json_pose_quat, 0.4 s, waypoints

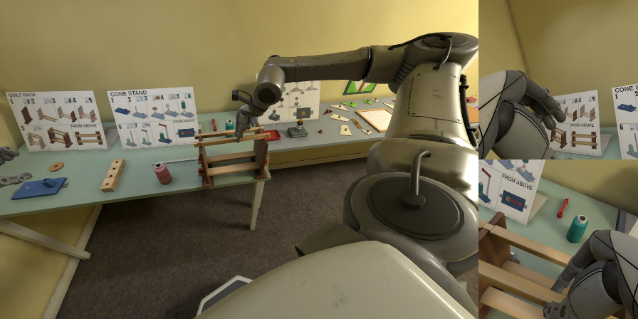R 554 -282 231, -12 36 -92, 91 -32 -24, 4, tips 16 36 134, 17 64 136, 7 49 67, -11 47 60. L 632 306 325, 63 -28 -73, -78 -24 -58, 45, tips 14 -20 134, 25 -81 135, 7 -81 135, -11 -82 132. Base. Head -30 47. Camera 124 -40 636, 59 -34 -73, -50 -87 0
{"right": {"position": [0.554, -0.282, 0.231], "rotation": [0.186, -0.812, -0.551, -0.054], "gripper": 0.004, "thumb": [0.016, 0.036, 0.134], "index": [0.017, 0.064, 0.136], "middle": [0.007, 0.049, 0.067], "ring": [-0.011, 0.047, 0.060]}, "left": {"position": [0.632, 0.306, 0.325], "rotation": [0.108, -0.703, 0.609, -0.352], "gripper": 0.045, "thumb": [0.014, -0.020, 0.134], "index": [0.025, -0.081, 0.135], "middle": [0.007, -0.081, 0.135], "ring": [-0.011, -0.082, 0.132]}, "base": [0.000, 0.000, 0.000], "head": [-0.522, 0.820]}

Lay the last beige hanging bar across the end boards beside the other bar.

{"right": {"position": [0.556, -0.283, 0.228], "rotation": [0.187, -0.811, -0.551, -0.058], "gripper": 0.000, "thumb": [0.018, 0.063, 0.123], "index": [0.022, 0.038, 0.124], "middle": [0.007, 0.048, 0.068], "ring": [-0.011, 0.046, 0.060]}, "left": {"thumb": [0.013, -0.020, 0.134], "index": [0.025, -0.082, 0.135], "middle": [0.007, -0.082, 0.135]}}
